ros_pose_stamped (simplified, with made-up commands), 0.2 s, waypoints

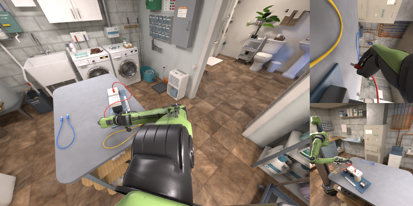R 495 -427 74, 65 -54 -53, 69 71 12, 10, tips 15 34 124, 23 59 126, 5 58 125, -10 43 55. Base. Head -77 44. Camera 68 -81 661, 16 -70 -69, -98 -22 0
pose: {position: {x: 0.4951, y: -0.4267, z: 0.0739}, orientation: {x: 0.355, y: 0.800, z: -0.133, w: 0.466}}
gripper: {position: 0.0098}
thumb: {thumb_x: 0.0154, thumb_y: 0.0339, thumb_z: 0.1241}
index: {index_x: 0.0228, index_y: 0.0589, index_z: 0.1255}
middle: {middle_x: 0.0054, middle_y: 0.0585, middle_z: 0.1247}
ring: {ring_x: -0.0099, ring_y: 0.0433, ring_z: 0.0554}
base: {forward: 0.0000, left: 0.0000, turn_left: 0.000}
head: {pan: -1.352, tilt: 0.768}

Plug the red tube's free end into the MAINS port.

pose: {position: {x: 0.4950, y: -0.4270, z: 0.0743}, orientation: {x: 0.356, y: 0.799, z: -0.132, w: 0.466}}
gripper: {position: 0.0000}
thumb: {thumb_x: 0.0184, thumb_y: 0.0558, thumb_z: 0.1154}
index: {index_x: 0.0208, index_y: 0.0450, index_z: 0.1199}
middle: {middle_x: 0.0053, middle_y: 0.0497, middle_z: 0.1209}
ring: {ring_x: -0.0099, ring_y: 0.0434, ring_z: 0.0553}
head: {pan: -1.347, tilt: 0.768}
